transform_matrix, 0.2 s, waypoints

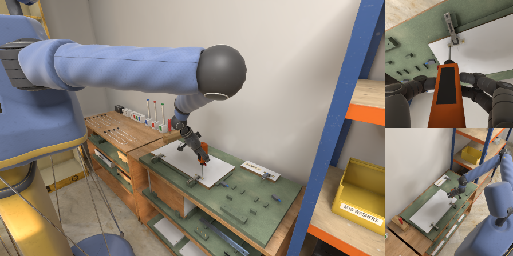R 675 -309 191, 51 -8 -86, 19 98 2, 36, tips 0 -29 157, 15 28 159, -15 31 160. Base. Camera 133 -1008 751, 51 76 -40, 83 -56 -1
matrix: -0.840 0.188 0.509 0.675 0.170 0.982 -0.082 -0.309 -0.515 0.017 -0.857 0.191; gripper: 0.036; thumb: 0.000 -0.029 0.157; index: 0.015 0.028 0.159; middle: -0.015 0.031 0.160
base: 0.000 0.000 0.000

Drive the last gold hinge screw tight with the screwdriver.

matrix: -0.837 0.188 0.514 0.674 0.169 0.982 -0.084 -0.310 -0.520 0.017 -0.854 0.184; gripper: 0.021; thumb: 0.000 -0.005 0.145; index: 0.015 0.009 0.150; middle: -0.015 0.008 0.150
base: 0.000 0.000 0.001
